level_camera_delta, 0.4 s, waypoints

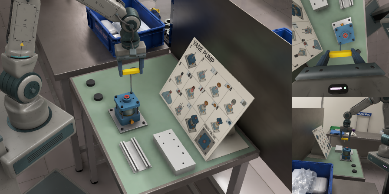R -48 836 1130, 0 100 0, -97 1 -23, 69. Base. Camera 1047, 1 65 76, 100 -1 0

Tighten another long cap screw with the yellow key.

R500495500500499500490 B500500500
